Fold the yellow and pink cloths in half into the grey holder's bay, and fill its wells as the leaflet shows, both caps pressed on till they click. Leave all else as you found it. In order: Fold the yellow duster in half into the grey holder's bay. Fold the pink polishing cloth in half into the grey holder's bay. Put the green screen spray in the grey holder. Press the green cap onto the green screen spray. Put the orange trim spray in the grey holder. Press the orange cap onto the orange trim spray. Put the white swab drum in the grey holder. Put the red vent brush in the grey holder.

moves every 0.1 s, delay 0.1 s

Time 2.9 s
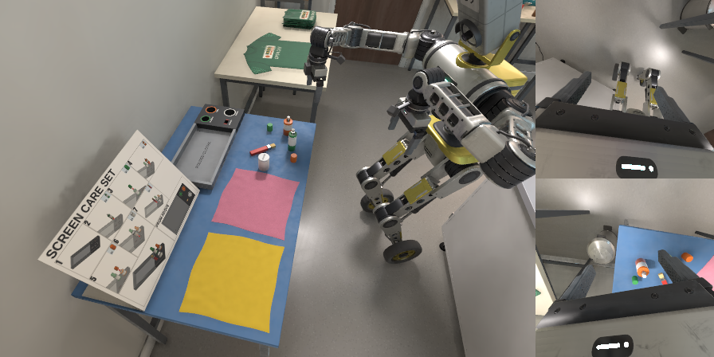C550 R547667499500600500516500401110e588636553 L609660422499600501484499599110e634615355

hold
R500497500 L500497500
R500490500e500491500 L500490500e500491500
R500482500e500482500 L500482500e500482500
R500478500e500478500 L500478500e500478500
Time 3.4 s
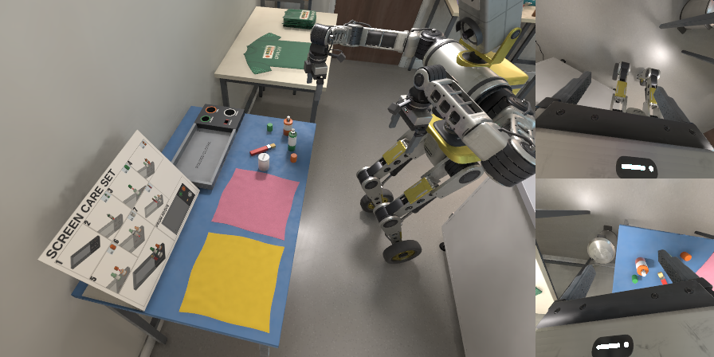C550 R547662499500600500516500401110e588631553 L609656422499600501484499599110e634611355

R500479500e500479500 L500479500e500479500
R500483500e500481500 L500483500e500481500
R500491500e500489501 L500491500e500487500
Le500496500
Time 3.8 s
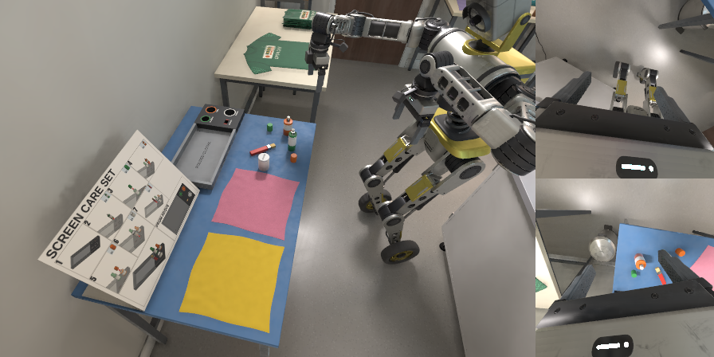C550 R547655498500600500516500401110e588624553 L609649422499600500484499599110e634603355

hold
hold
hold
hold
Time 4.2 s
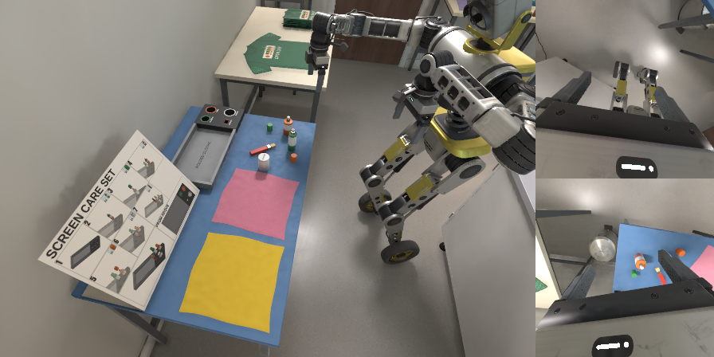C550 R547655499500600500516500401110e588624553 L609649422499600501484499599110e634603355

B502500503
B506500511
B511500522
B516501532
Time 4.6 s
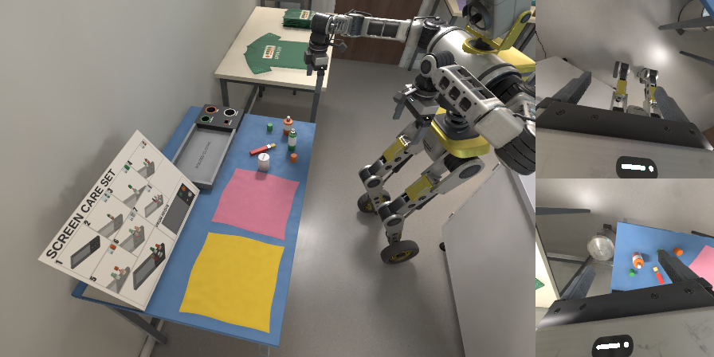C550 R544655494500600500519500402110e583624549 L608649419499600500481499598110e635603353

R500500499 L500500499 B521501541
R500500498 B525501550
B529501558
B532502564
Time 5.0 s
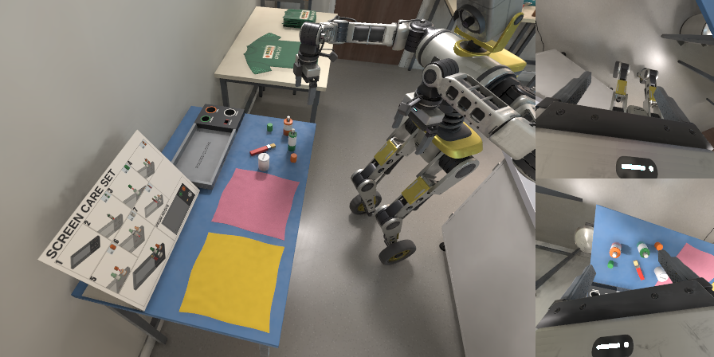C550 R532655470500600500534500406110e562624531 L606649407499600500466499594110e643603345

B534502569
R500500499 B536503573
B538503576
B539503578
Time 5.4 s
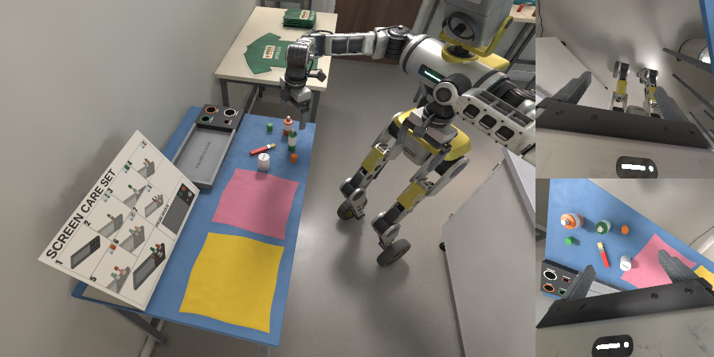C550 R520655433500600500554500416110e536624499 L607649388499600500446499584110e657603336

B539502578
L501500500 B538502577
B537503574
B535503570
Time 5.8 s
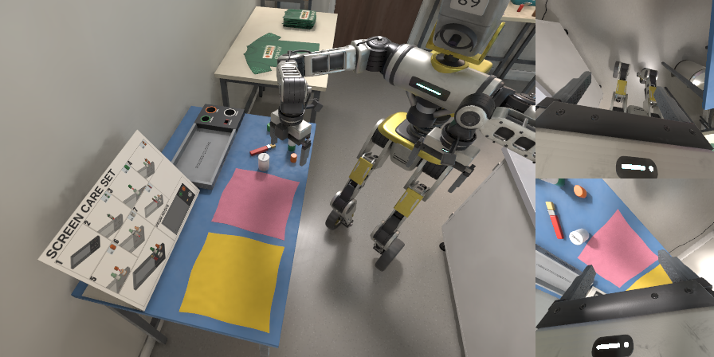C550 R517655392500600500572500431110e517624460 L613649369499600500428499569110e673603331

B532502564
B529501558
B526501551
B521501543
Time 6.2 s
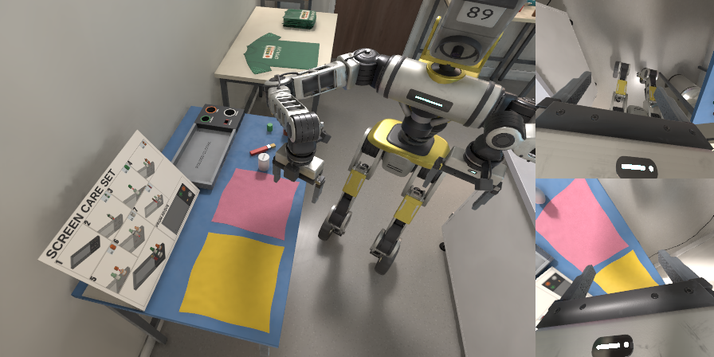C550 R522655361500600500584500445110e509624428 L620649355499600500416499555110e686603329

R500500501 L500500500 B516501533
B512500523
R499500501 B507500513
R498500501 L498500500 B504500503
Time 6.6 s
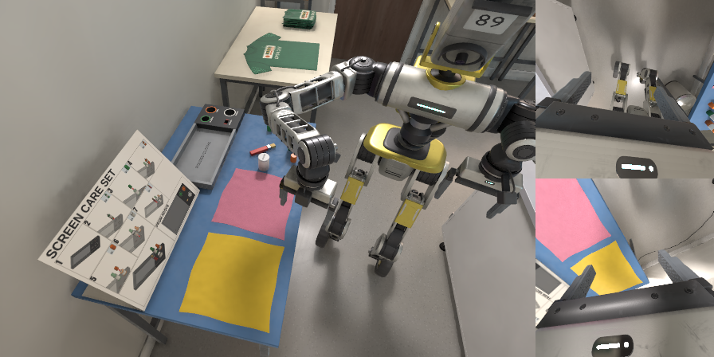C550 R525655348500600500588500452110e507624414 L623649350499600500412499548110e692603329

B509500492
B521499482
B534499472
B545499464
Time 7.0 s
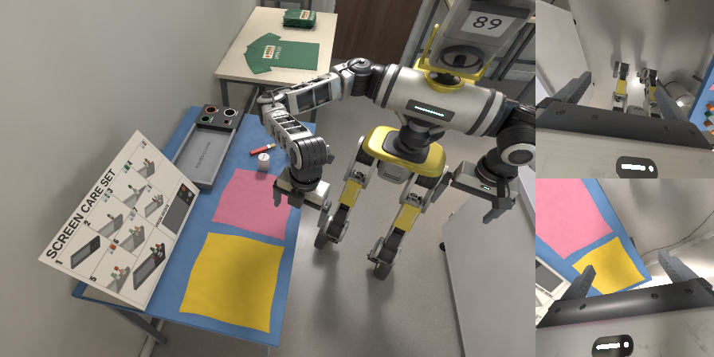C550 R516655346500600500585500448110e502624413 L615649343499600500415499552110e682603318

R499501500 B553498457
B559497452
B562497449
L499500500 B563497448
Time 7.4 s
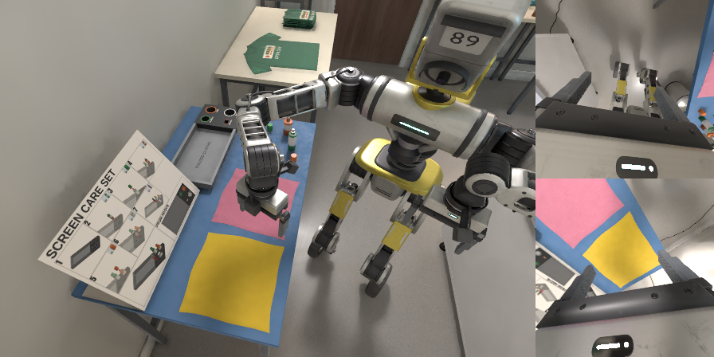C550 R491655342500600500577500436110e486624410 L587649324499600500423499564110e650603290

B560497450
B555498454
B548498460
B539499468
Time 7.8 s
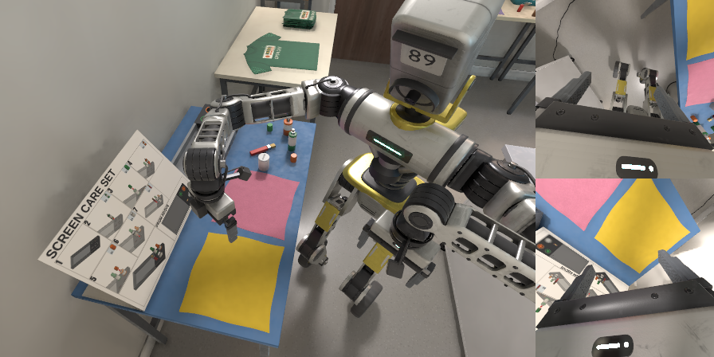C550 R465655341500600500567500425110e470624409 L558649310499600500433499574110e616603267

B528499477
B516500486
R502499500 L502499501 B505500494
B500500492
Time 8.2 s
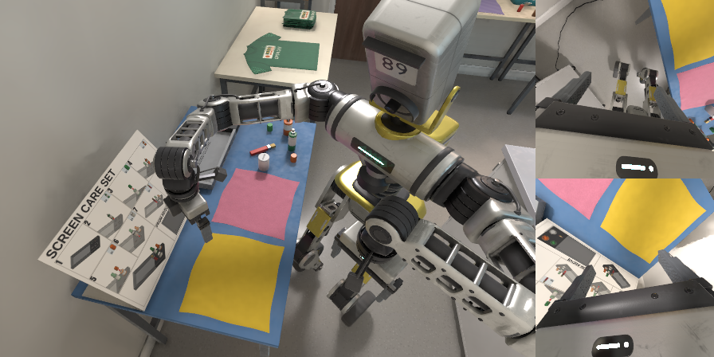C550 R456655342500600500563500422110e465624410 L548649306499600500437499578110e603603260

R501499500 B501500483
B503500472
B504500462
R499500501 B504500453
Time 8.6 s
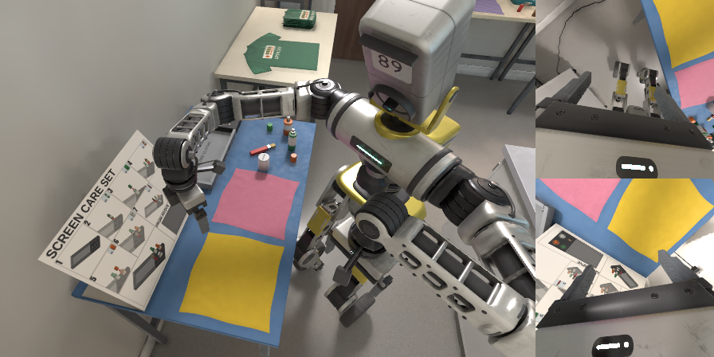C550 R453655352500600500556500417110e467624418 L542649309499600500443499582110e593603259

B505500445
R500500501 L499500500 B506500439
B506500433
B506499428
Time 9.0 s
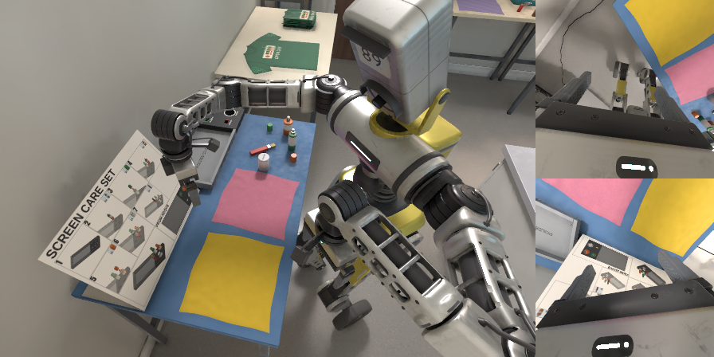C550 R447655376500600500540500408110e474624439 L526649317499600500460499591110e567603258

R500500501 L500500501 B506499424
B507500422
B507500422
B507499423
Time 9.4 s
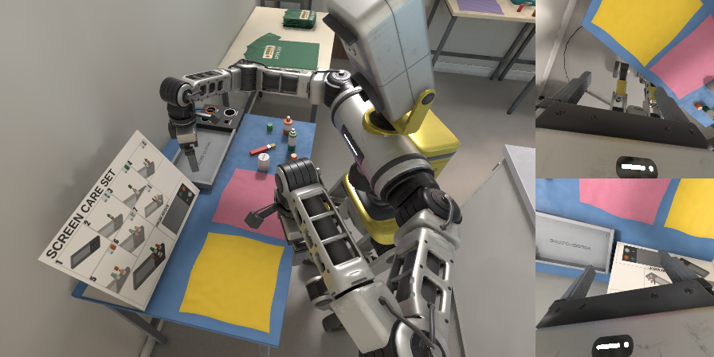C550 R447655407500600500517500401110e487624462 L509649331499600501483499598110e535603264

B506499425
B506500428
B505500433
B505500440
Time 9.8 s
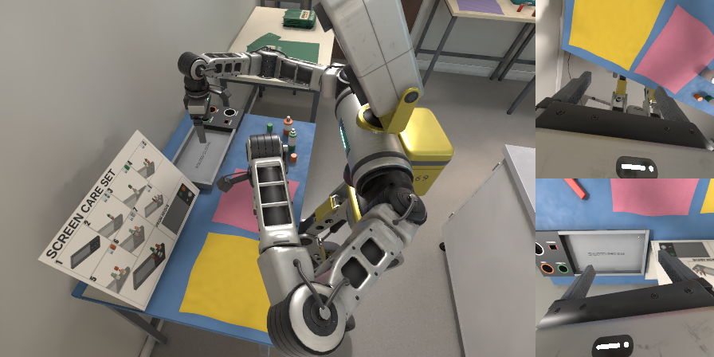C550 R453655435500600500495500400110e505624480 L497649347500600501505499600110e507603277

B505500447
R500500499 B504500455
L500500499 B503499464
B502500473
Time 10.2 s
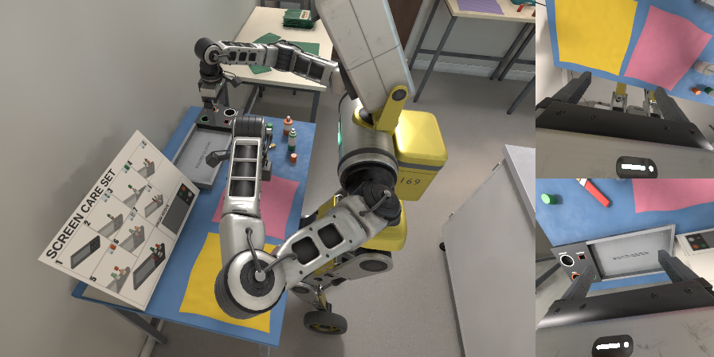C550 R460655452500600500481500402110e518624489 L491649359500600501519499598110e491603288

B501500483
R499500499 L500500499
hold
hold
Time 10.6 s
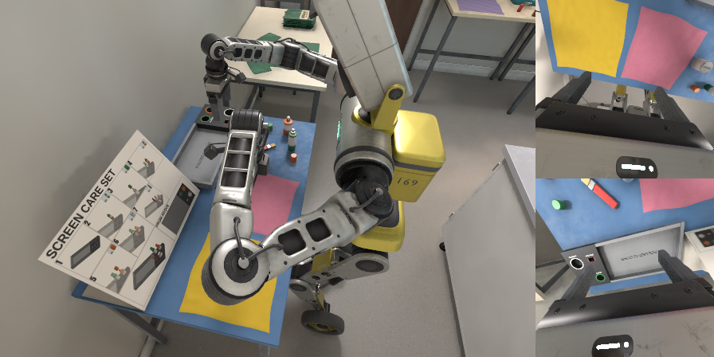C550 R462655456500600500478500403110e520624491 L491649362500600501522499598110e489603290

hold
hold
R503505484499507499494e498497498 L497506491500493499494
R506511466498515499485e496492496 L493513480501485498485
R509514453497520499500e492491492 L490518472502479498500
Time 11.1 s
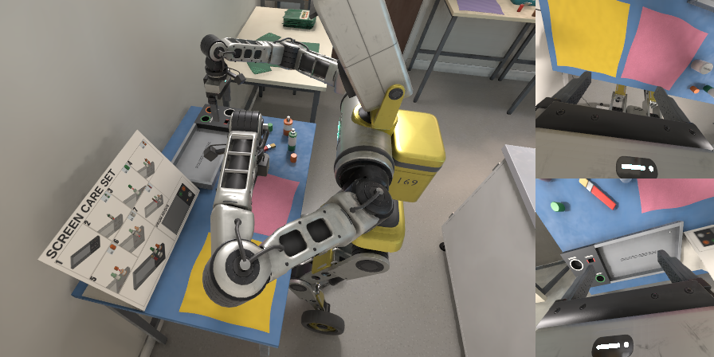C550 R463657451501600499470499404095e519622490 L490650359500600501515499599095e491606285

R511516446496524498490e487499485 L489521468502476498490
R511519444496526497500e483507479 L489522467501475497500
R510519442496526498491 L489522467501475497491
R511519443496526498500 L488522466501475497500
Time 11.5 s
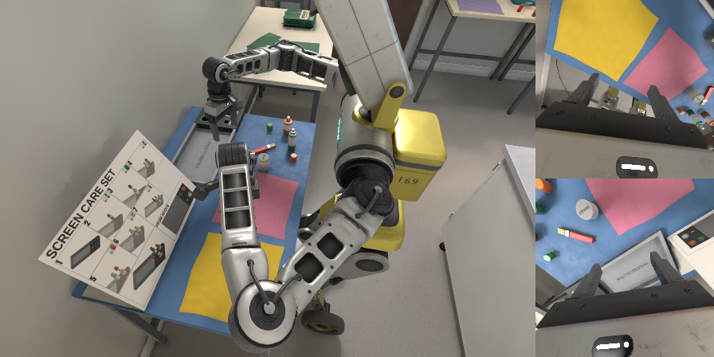C550 R467664427502600494438497422076e513624482 L485660345504600504478496597076e503612272

R511518443496526498490 L488521466501474498490
R510518443496525498500 L488522467501474498500
R510518443496525498491 L488522467502475497491
R510518443496526498500 L488521467502475497500
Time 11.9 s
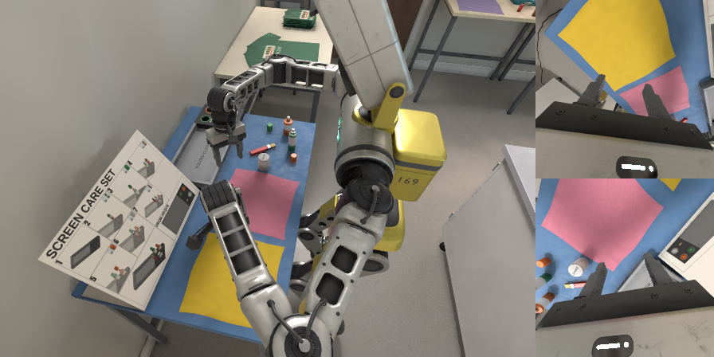C550 R472672402502599487413495451057e506630468 L479670330505599509442496581057e516617263

R510518443496526498491 L488521467501475498491
R510518444496526498500 L488522467501475498500
R510518444496526498491 L487522467501475497491
R510520445496525498500 L488524468501475497500
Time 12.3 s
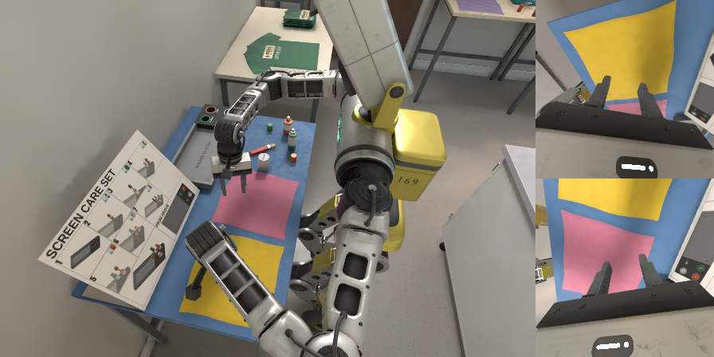C550 R477681376499598482401497489039e502635451 L474679315506599513415498553039e525619260

R509523449496523498497 L489526471501477498497
R506529462497518499500 L492531478501483499500
R503534477498511499500 L495536486500489499500
R501532490499505500500 L497532494500495500500
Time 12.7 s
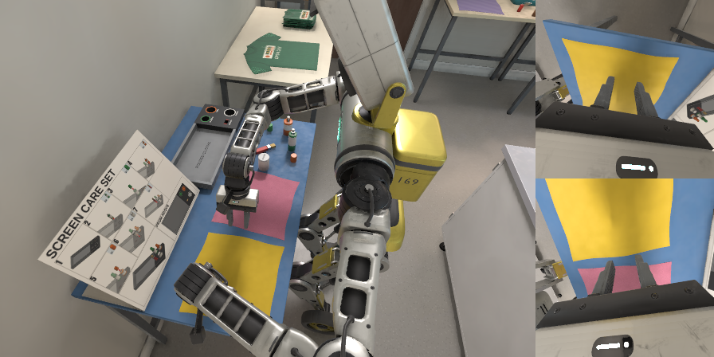C550 R480692357496598479402500520036e503642437 L470692304504598517403500525036e527620259

R500525498 L499524499
R500514501 L500513500
L500505500
hold
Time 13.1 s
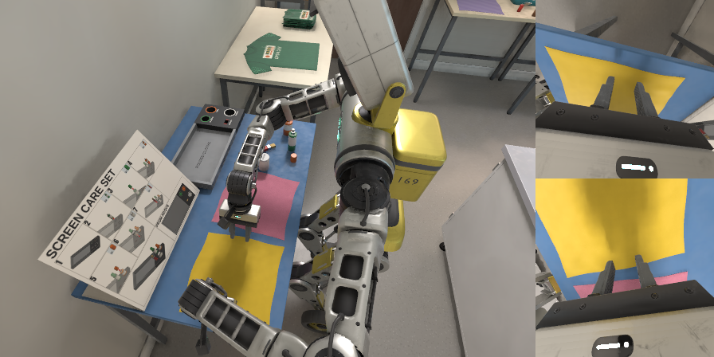C550 R480701355495597478402500522036e504646436 L469701303504598517403500522036e525621260

hold
hold
R501503500 L501502500
R502506500 L502505500
R503508499 L503508499
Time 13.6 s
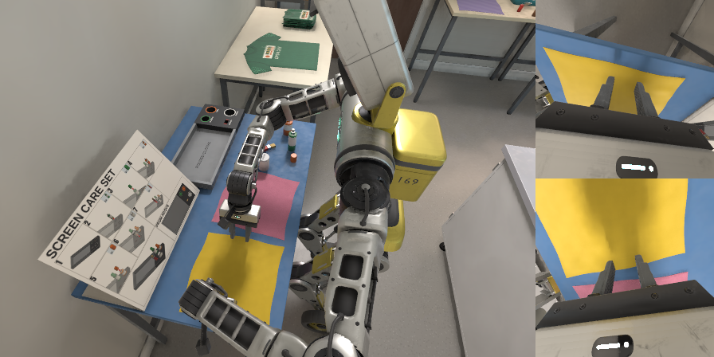C550 R481702355495597478402500522036e504646436 L470702303504598517403500522036e525621260

R503509499 L503509499
R504510499 L503510499
R504510500 L503510500
R503508500 L503508500
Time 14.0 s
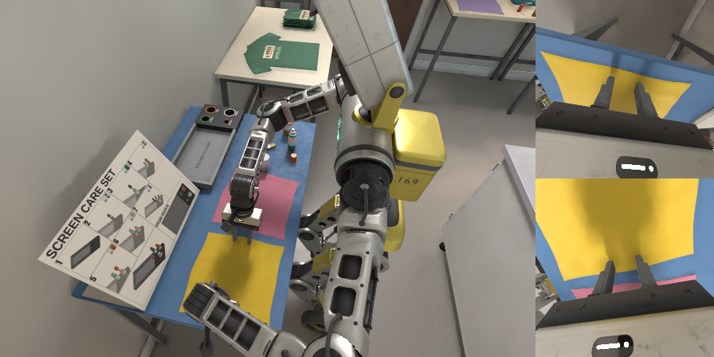C550 R482706355495597478402500522036e505648436 L471706303504598517403500522036e525622260

R502506499 L503506500
R501504499 L501504500
hold
hold
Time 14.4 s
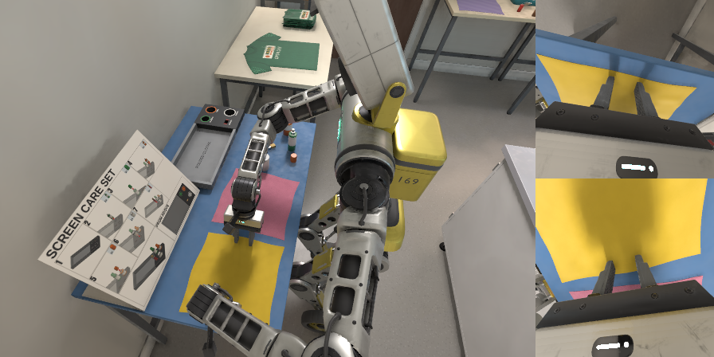C550 R483708355495597478402500522036e506649436 L471708303503599517403499522037e525622260

hold
R501503499500500499492 L501502500500500499492
hold
L501502500500500499497
R501503500
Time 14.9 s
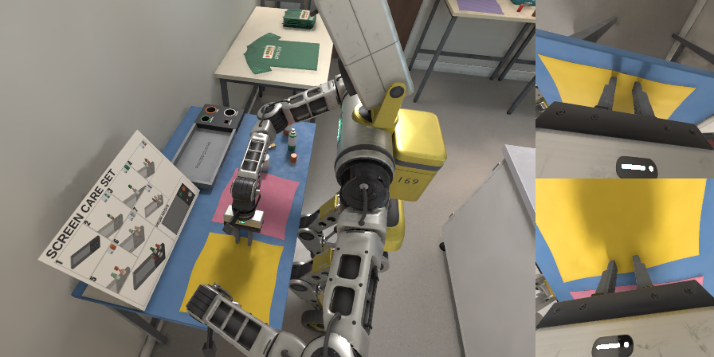C550 R483708355495597478402500522029e506649436 L471708303503599517403500522027e525622260

R501503500500500500490 L501502499500500499494
hold
L501503499500500500497
R500503500500500500493 L501503499500500500490
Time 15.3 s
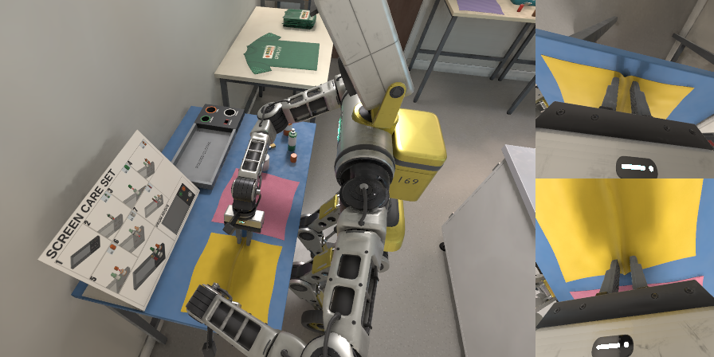C550 R483708355495597478402500522020e506649436 L471708303503598517403499522019e525622260

hold
R500503500500500499497
R500503500500500499494 L502503500500500499496
hold
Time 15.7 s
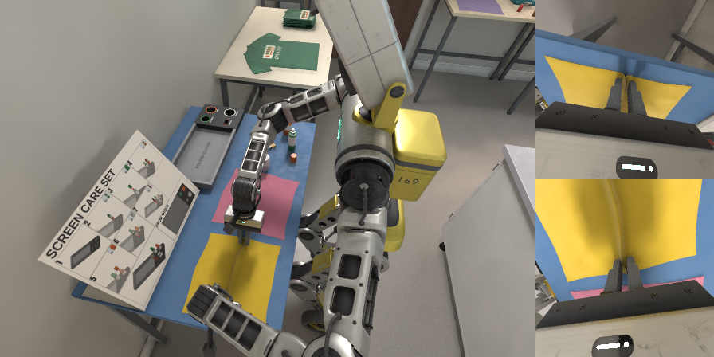C550 R483708355495597478402500522005e506649436 L471708303503598517403499522006e525622260

L501503499500500499497
hold
L501503499500500499505
R500503500501500500495 L501503499499500499495
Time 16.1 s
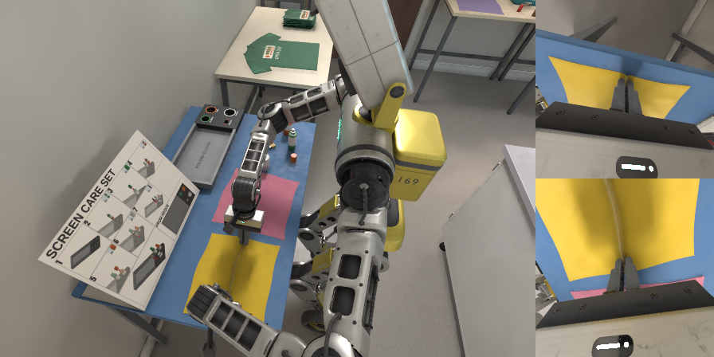C550 R483708355495597478402500522005e506649436 L472708303504598517403500522004e525622260

hold
L501503500500500500500
hold
hold
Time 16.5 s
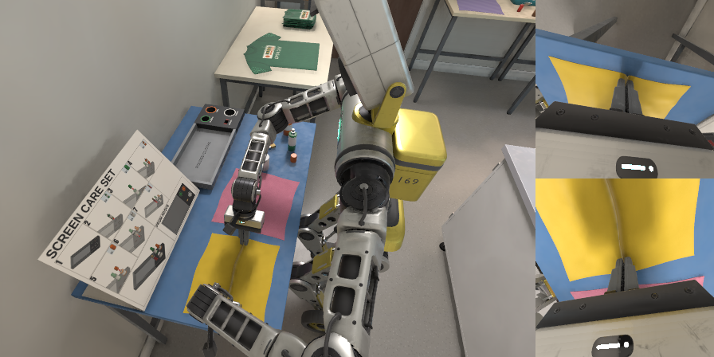C550 R483708355495597478402500522003e506649436 L472708303503599517402499522002e525622260

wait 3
R500491500 L501491500
R500478500 L501477500
R500465500 L500465500
R500459501 L500459500e512499496
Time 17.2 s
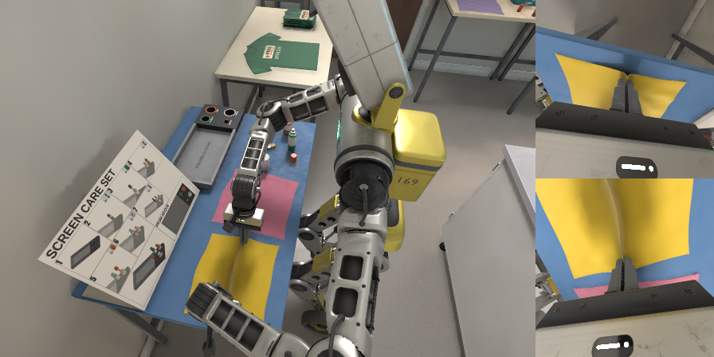C550 R483701355495597478402500522003e504645436 L472701303503599517403500522002e528621259

R499457502 L499456502e510500497
R499457504500500500500 L499456505e505499499
R499458513500500501500 L499459514500500500500
R498463524 L498464524500500501500
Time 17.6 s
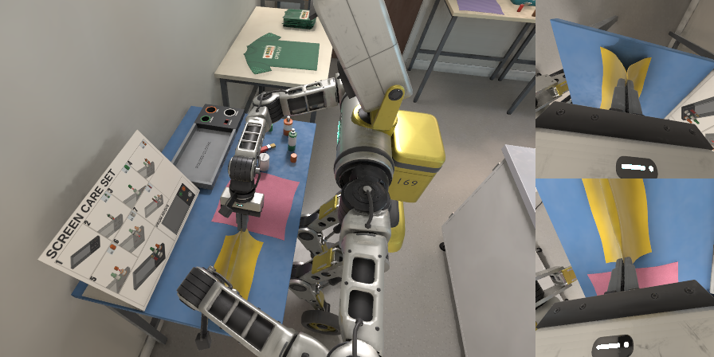C550 R483682356494597478403499522003e501636440 L472682304503599517402499522002e531620258

R497473536501500502500 L496473536501500502500
R496483544501500503500 L496482545501500503500
R496491549501500504500e503497523 L496490550501500504500e469494512
R496495552501500503500e512500546 L495495552501500504500
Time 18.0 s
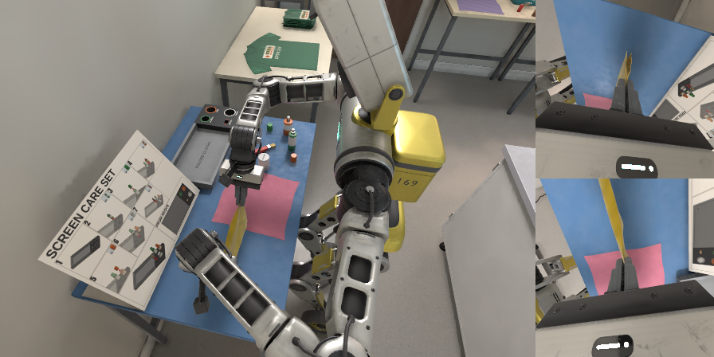C550 R481671373490597479403495522003e502633456 L470671321500598518403496522002e520619262

R496498553500500503500 L494497552501500504500
R495497553501500504500 L495498553501500504500
R495497552502500504500 L495497552501500505500
R496497552501500504500 L496497552502500505500
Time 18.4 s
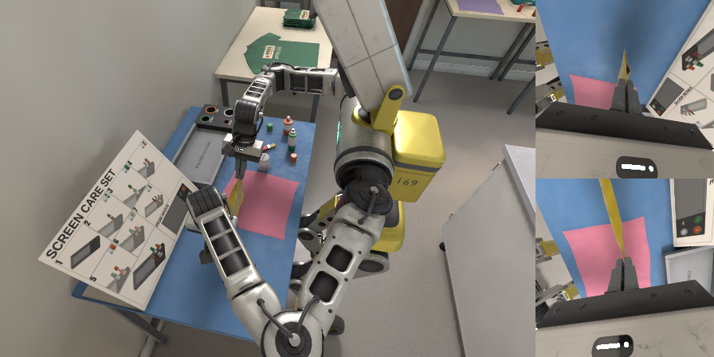C550 R479669397484597480403489522003e511632477 L468669345494598519403490522002e503616272

R496498552501500503500 L496497553502500504500
R495497552501500503500 L495497552501500504500
R495497552501500504500 L495497552501500504500e469492540
R496497552502500504500 L495497552501500504500
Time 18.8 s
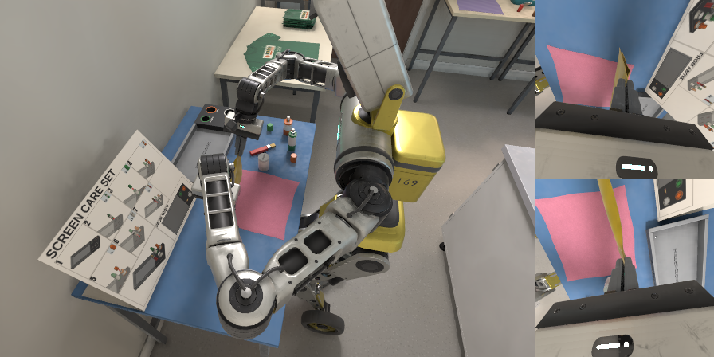C550 R477668420479596481404483522003e525631494 L466668368488597520404483522002e487614289

R496497553502500504500 L495496552501500505500
R495497552501500504500 L495496552502500505500
R495497552501500504500 L495496552502500504500
R495496552501500504500 L495497552501500504500
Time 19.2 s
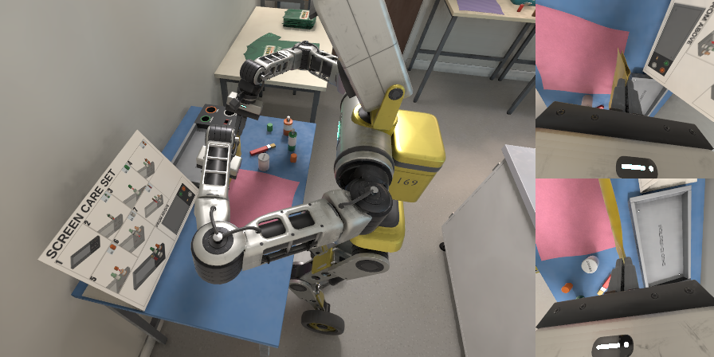C550 R475667443473595483405477522003e541630505 L464666391482596522405477521002e478612310

R493497552501500504500 L492497552501500505500
R487497551502501505500 L487497550502500506500
R477498545502501507500 L476497545502500507500e498498542
R466498538502500508500 L465498538502500508500e501497535
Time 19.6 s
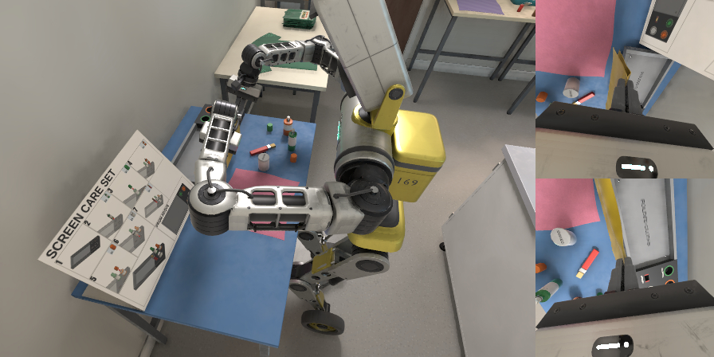C550 R471665466466593485407470522003e551628509 L459665414475594523407470521002e475612332

R457499529502500508500 L456499528502501509500
R450500521503500509500 L449500520503501509500
R447499515503500510500 L446500514503500510500
R447500512502500510500 L446501511502500510500
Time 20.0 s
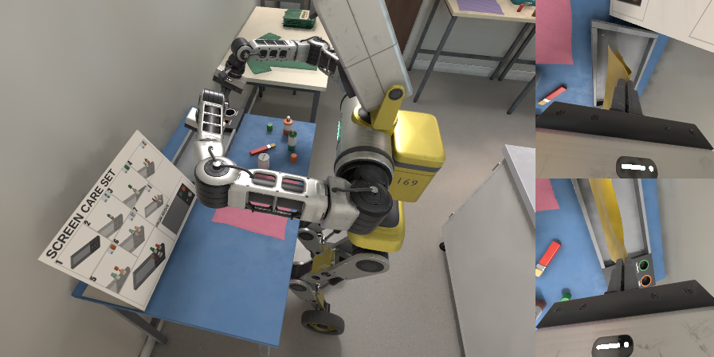C550 R451665478455588488412458520003e542630505 L439665426464589526412458520002e476613343

R450501510502500510500 L449501510502500509500
R453501509502501509500 L452502509502500509500
R457503508502501508500 L457504507502500509500
R464507506502500508500 L463508505502500508500
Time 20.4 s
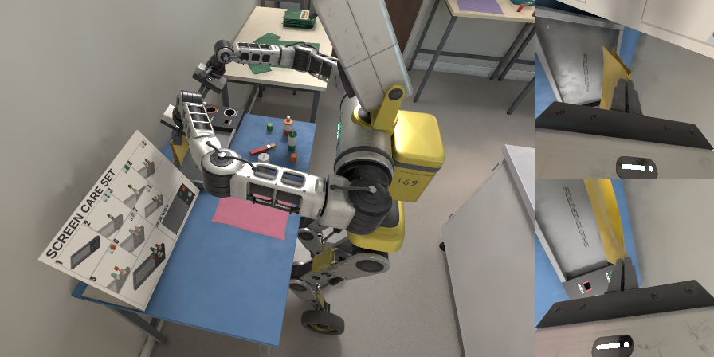C550 R430666483444582490418446519003e530632498 L418666431452583529418446519002e478617353

R482516502502500507500 L481517502501500506500
R501524498501500505500 L499524498501500505500
R513526495501500503500e517509510 L512526495501500504500
R518525495500500502500 L517526493
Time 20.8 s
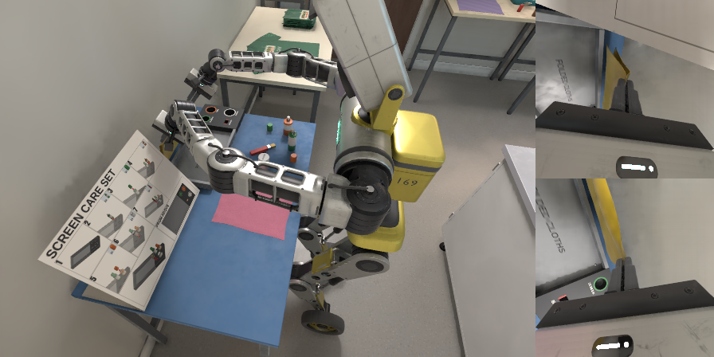C550 R425674484437577492423439518003e532636498 L413674432445578530423439517002e478622352

R521524495500500502500 L520525494500500502500
R522524494500500502500 L521524494500500502500
R522523494500500503500 L521523494500500503500
R522523495501500503500 L521523494500500503500
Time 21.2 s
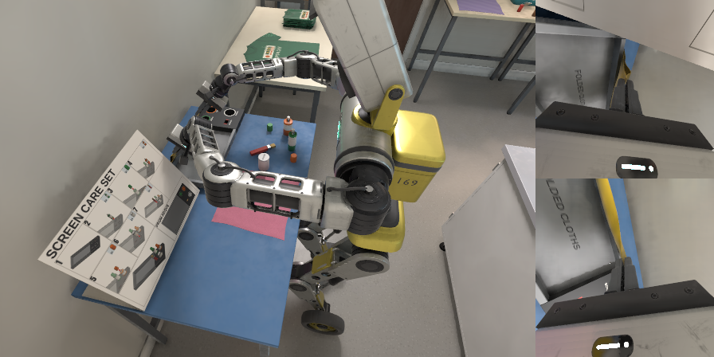C550 R434684482434575492425436517003e541640503 L422684430443576531425436517002e476626346

R522522495501500503500 L522522495501500503500
R522521495501500504500 L521521495501500504500
R521521495501499504500 L521521495501500504500
R520520495500500504500 L520519495501500504500
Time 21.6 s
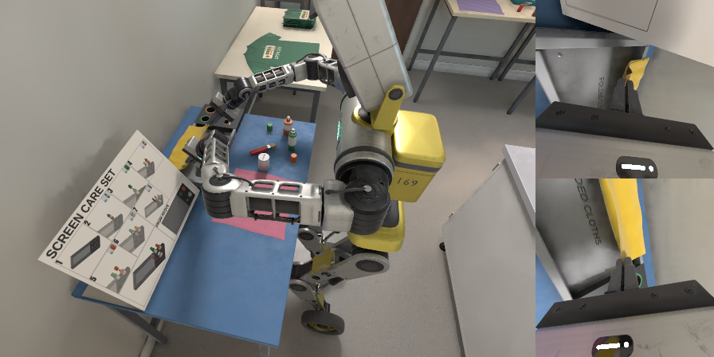C550 R444694479430571493429432516003e551644506 L432694427439572532428432517002e476631343

R519518496501500504500 L519518495501500505500
R517515496501500504500 L517515496501500505500
R514512497501500504500 L514512497500500504500
R511509498501500504500 L510510497500499503500
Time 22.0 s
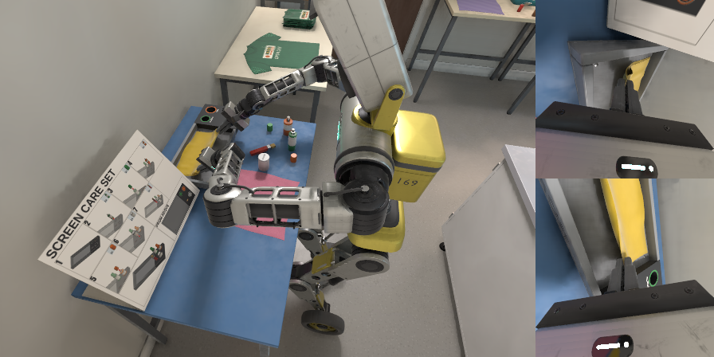C550 R452702477426567494433428515003e558646507 L440701425434568533433427515002e477636341

R506505499 L506505499
hold
hold
hold
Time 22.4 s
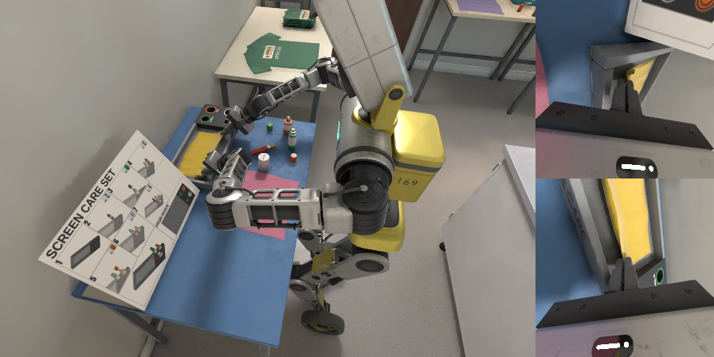C550 R454703477424565494435426515003e560647507 L442703425433566533434426515002e478638341

R499499500500500500514 L499499500500500500514
R498498500500500500512 L498498500500500500512
R501498500 L501498500500501500500
R504494499 L504494499
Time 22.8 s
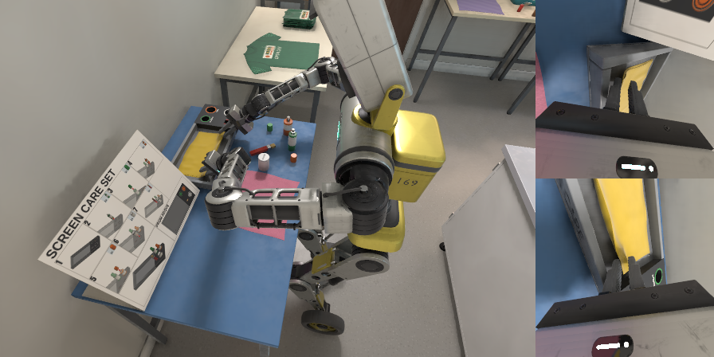C550 R454703477424565494435426515014e559647507 L442703425433566533435426515014e477637341

R511487497 L510487497
R517482496500500500503 L516482496500500500503
R518477496500500499500 L518477496500500499500
R517475496499500498505 L518475497499499498505
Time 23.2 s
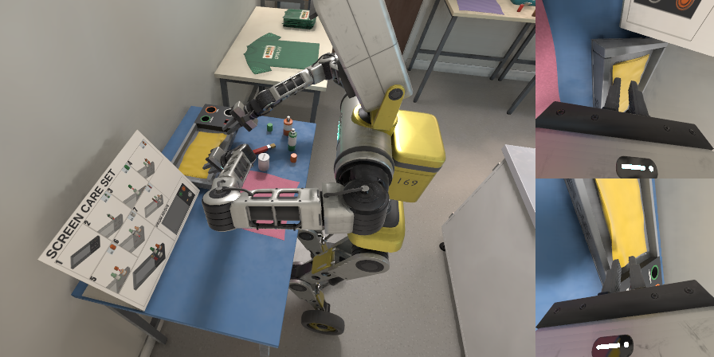C550 R460695476425566494434426515018e565642509 L448695424433566534434426515017e476633338

R514475497499500498500 L514475497499499498500
R510478498500500498500 L510478498499500498500e498484498
R505487498 L505487498e498487497
hold
